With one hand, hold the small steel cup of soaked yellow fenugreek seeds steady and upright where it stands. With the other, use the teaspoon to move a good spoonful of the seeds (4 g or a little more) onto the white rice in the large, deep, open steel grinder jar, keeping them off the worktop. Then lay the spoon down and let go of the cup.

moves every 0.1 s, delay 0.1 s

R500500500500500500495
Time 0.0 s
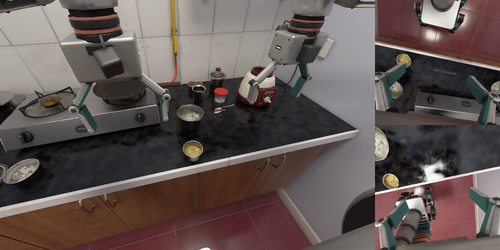C543 R563564350500600500597500524144e629499297 L465558315500600500403500476144e387508287

R505503501502500501500 L501502501499497500500
R512508503505500502486 L503506502496493499496
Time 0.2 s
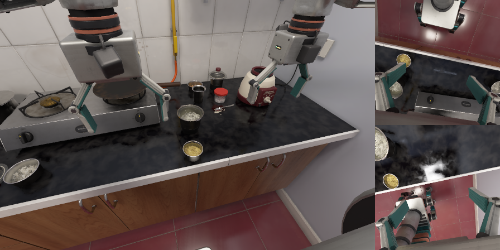C543 R563564350500600500597500524139e629499297 L465558315500600500403500476144e386508287

R527517507510501503500 L507511504492487497500
R542527511516501505488 L510517506489480496496
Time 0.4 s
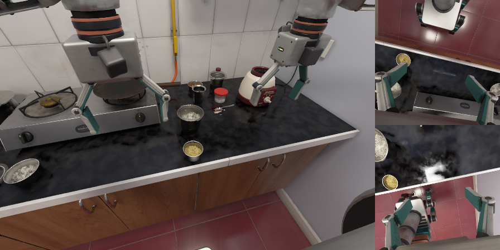C543 R565565350499600503597500524129e631501296 L465559315501600498404500472140e387508288

R542528511516501505500 L510517506489479496500
R532522508513500504500 L508513504492484497500
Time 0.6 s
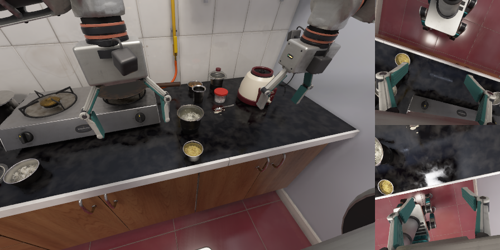C543 R572569352496599512597501523117e637506292 L467562316504600492408500461136e388511289

R519513505509500502500 L505508502495490497500
R512508504506500501500 L502505502497493497500
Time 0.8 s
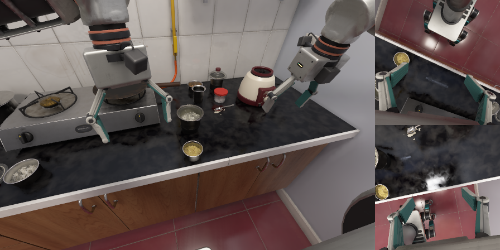C543 R577573354493598519597502523117e643515287 L468564317506599487412500453136e388515291

R511507503505500501500 L502505502498495498500
R511508503504500501500 L503504502498495498500
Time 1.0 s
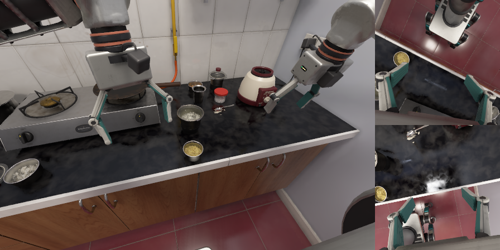C543 R579574354493597523597502523117e647519284 L469565317508599486414500450136e388516292

R511507503504500501500 L503504501498495499500
R511507503504501501500 L502504501497495498500
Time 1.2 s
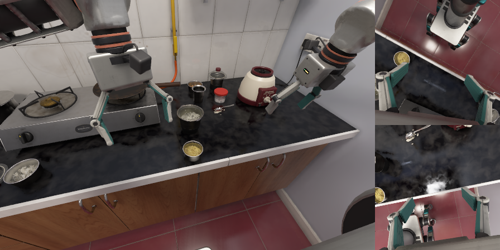C543 R581575355492597525597502523117e648523283 L469565317510598485415500447136e388518292

R511507502504501501500e508519490 L502504501497495498500
R511507502504501502500e508518488 L502504502497495498500
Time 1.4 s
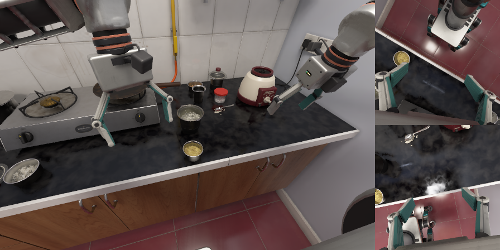C543 R583577355492596527597502523117e649526282 L469566318511598484416500445136e388519292

R511507503504500501500e507513488 L503504502498495499500
R511507503504500501500e507510486 L502504501498495499500
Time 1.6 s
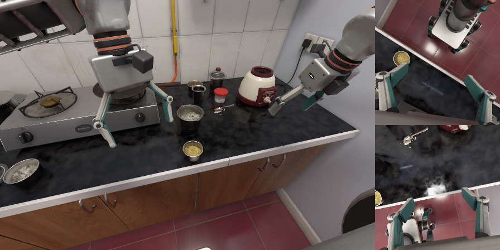C543 R585578355491595529597503522117e651529280 L470566318513598483418500443136e388520292

R510507503504500501485e506506486 L502504501498495499497
R510507504505501501500e506505485 L502505502498495498500
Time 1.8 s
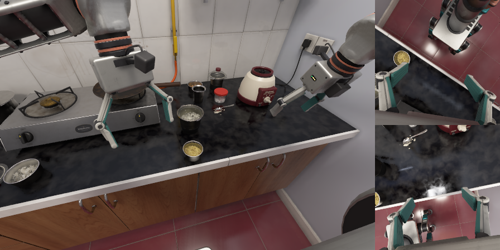C543 R586579356490594531597503523117e652531278 L470567318514597482420500440136e388521293

R510508505505501501500e505504486 L503505502498494498500
R510509505504502501500e504497486 L503505502498494498500
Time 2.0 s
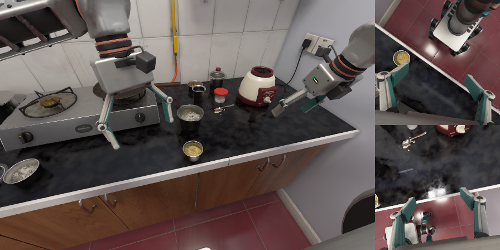C543 R588580357489593534597503522102e653532275 L471568318515597481422500438133e387522293

R511510506504502502500e503488483 L503505502497494498500
R512510506504502502500 L503504502497494497500
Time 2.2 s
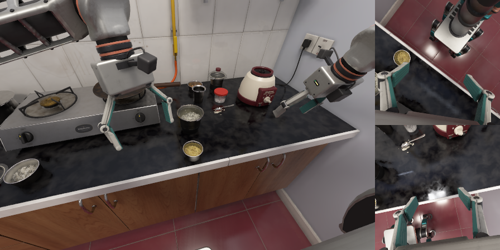C543 R589581358489592536598503522102e653533273 L471569319517597481424500435133e387524293

R512509506505502502500 L503505502497494497500
R512509505505502502500 L503504501498494497500
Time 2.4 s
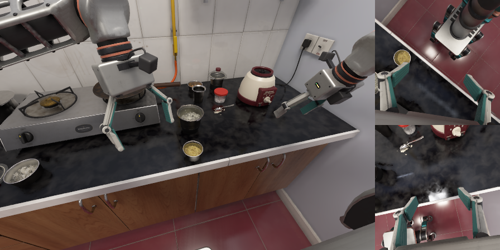C543 R591583359488591539598504521102e654530270 L472569319519596479426500433133e387525294

R511509505505502501500e500482484 L503505502498494498500
R512509506504502501500e500486487 L503505502498494498500
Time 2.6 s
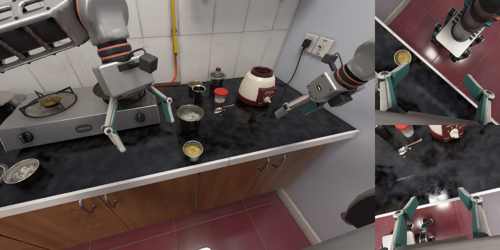C543 R593585359488590541598504520102e654527267 L472570319521595479428500430133e386527294

R511509506504502502483e500489488 L503505502497494498497
R507510512503505502500 L504507502497492496500
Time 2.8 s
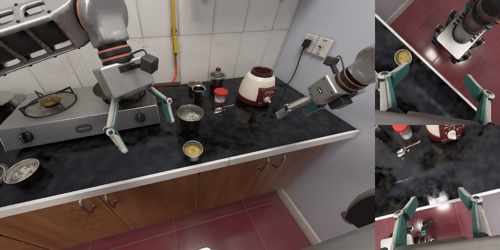C543 R595586360488589544598504519102e654525265 L473571320523595479431500428133e386528294

R500512520500510501500 L505509503496489495500
R494514528498513501500 L506511505495487494500
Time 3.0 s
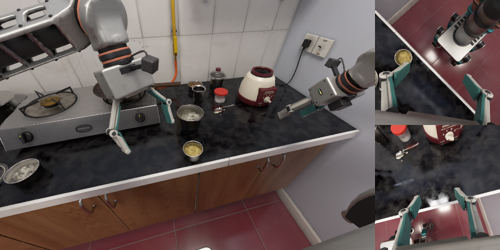C543 R596588362488588545599505516085e654524264 L473572320526594478434500425130e386530294

R493516532497516501488 L507512506495485493497
R492516533496518502500e482601556 L508512506495485492500
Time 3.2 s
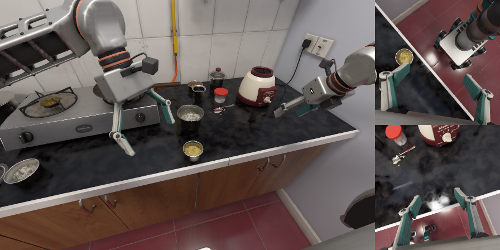C543 R595590367491589545599506509081e654530270 L474574321530593477440500420127e385534294

R487513532494519502500e469596562 L509512505495484492500
R479510533492519503500e459573565 L508513505495484492500
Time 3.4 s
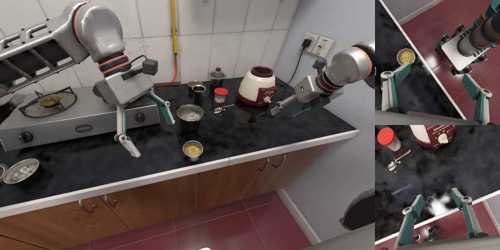C543 R594593372494590543600507499073e652546278 L475576321536590478447500415127e383538294

R472509534491519502488e454547565 L508514506496483491496
R467510541489522503500e448527567 L510517508496479489500e487544490
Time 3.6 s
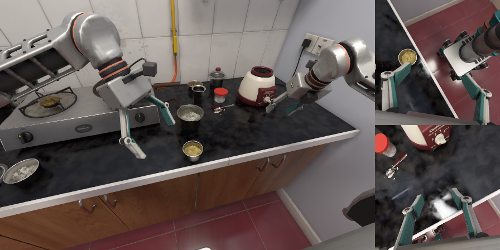C543 R591594377496592539599509488069e647560288 L477578322542588479455500411124e382543293

R461511547488525505488e444507569 L512520509496475486497
R457513555486529507500e440492568 L514523510496472484500
